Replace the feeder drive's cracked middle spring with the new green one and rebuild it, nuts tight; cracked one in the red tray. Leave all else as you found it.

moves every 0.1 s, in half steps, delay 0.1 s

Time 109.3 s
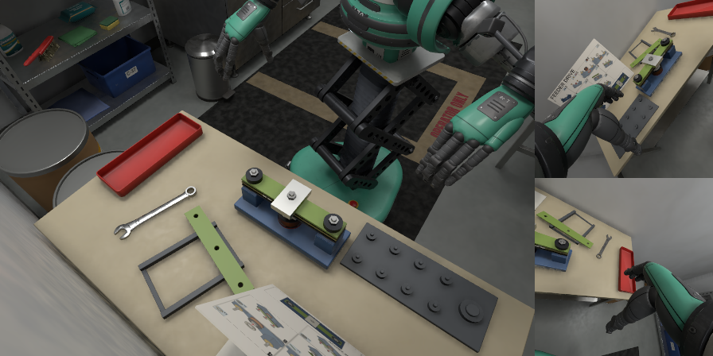C553 R485615419500600500413500451096t515488623i521606624m504606625r487607622l472604602e480586511 L576613346500600500587501550096t515512623i521394624m504394625r487393622l472396602e651622387

hold
B502501502
B507502508
B514504517
B521507526
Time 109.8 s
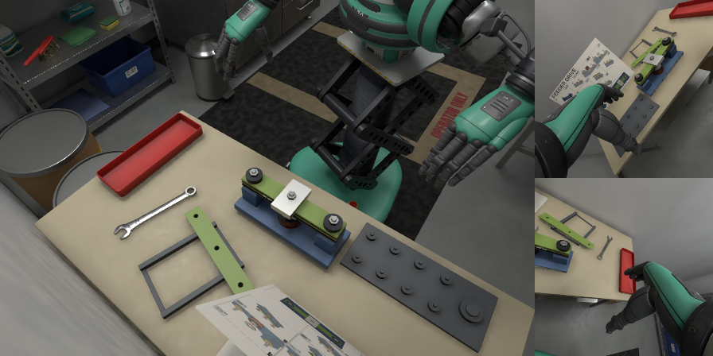C553 R485615415499600500414499449096t515488623i521606624m504606625r487607622l472604602e477586506 L578612345499600499586501552096t515512623i521394624m504394625r487393622l472396602e651622387

B527509533
R498502494 B532511539
B536512544
B539514547
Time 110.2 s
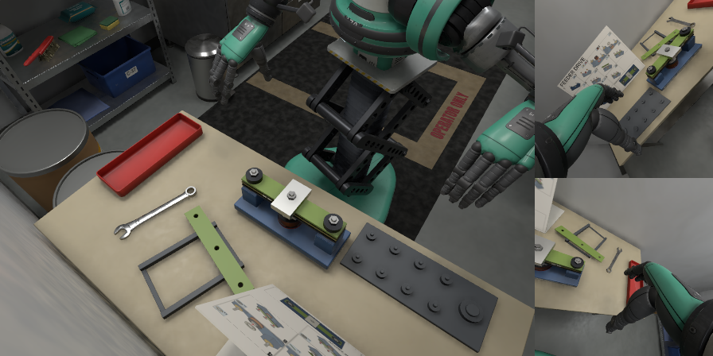C553 R485615394500600500420500440096t515488623i521606624m504606625r487607622l472604602e468586484 L585613334500600499579501561096t515512623i521394624m504394625r487393622l472396602e653622384

B541514549
B541514550
B540514549
B537514546
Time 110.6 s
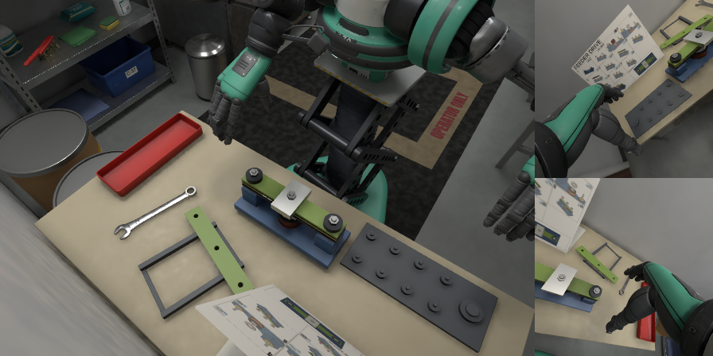C553 R488615369500600500428500430096t515488623i521606624m504606625r487607622l472604602e460586460 L595613322500600500571500570096t515512623i521394624m504394625r487393622l472396602e656622382

B534512541
B529510536
B524508529
B518506521
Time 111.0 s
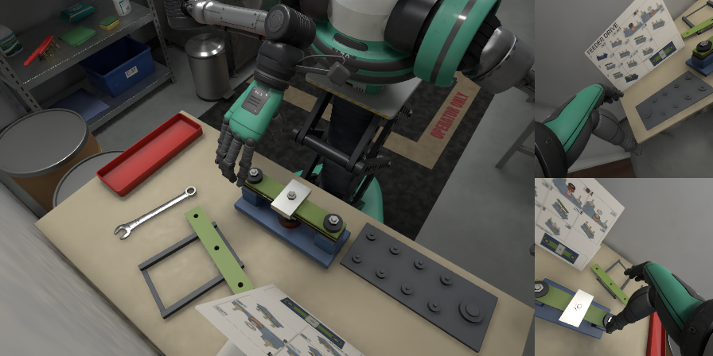C553 R494615345500600500438500422096t515488623i521606624m504606625r487607622l472604602e455586429 L606613312500600500562500579096t515512623i521394624m504394625r487393622l472396602e660622379

B511503513
hold
hold
hold
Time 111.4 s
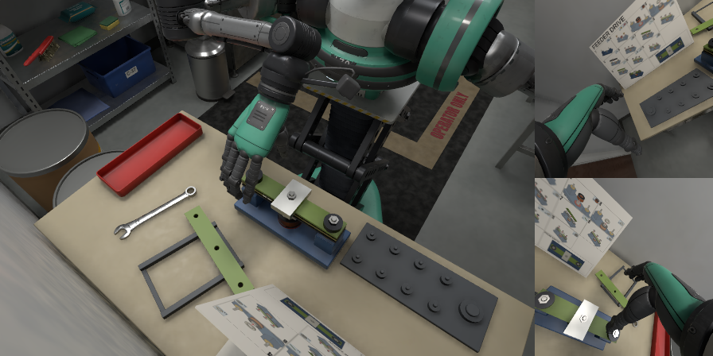C553 R496615341500600500440500420096t515488623i521606624m504606625r487607622l472604602e454586424 L608613311500600500560500580096t515512623i521394624m504394625r487393622l472396602e660622378

hold
hold
hold
E488511
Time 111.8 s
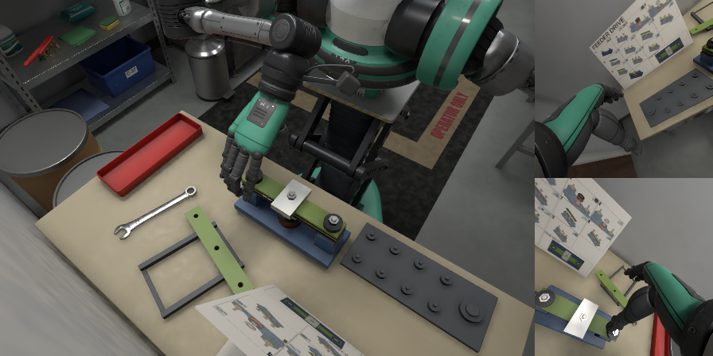C553 R495615341500600500440500420096t515488623i521606624m504606625r487607622l472604602e454586424 L608613311500600500560500580096t515512623i521394624m504394625r487393622l472396602e660622378

E462534
E431562
E411581
E412580
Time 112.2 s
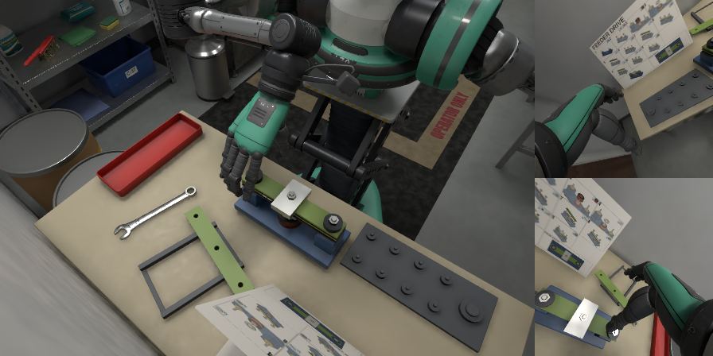C553 R496615342500600500440500420096t515488623i521606624m504606625r487607622l472604602e454586424 L608613311500600500560501580096t515512623i521394624m504394625r487393622l472396602e660622378

E435560
hold
hold
hold
